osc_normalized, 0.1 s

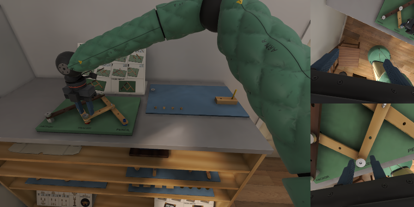R 678 235 80, 1 0 -100, -29 -96 0, 38. L 548 543 485, 0 0 -100, 0 -100 0, 110. Base. Head -6 34. Camera 149 -3 466, 82 -10 -57, -11 -99 1

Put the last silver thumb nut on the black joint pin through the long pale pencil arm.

[0.058, -0.085, 0.017, -0.002, 0.001, -0.091, 0.30, 0.000, 0.000, 0.000, 0.000, 0.000, 0.000, -1.00, 0.000, 0.000, 0.000, 0.000, 0.000]
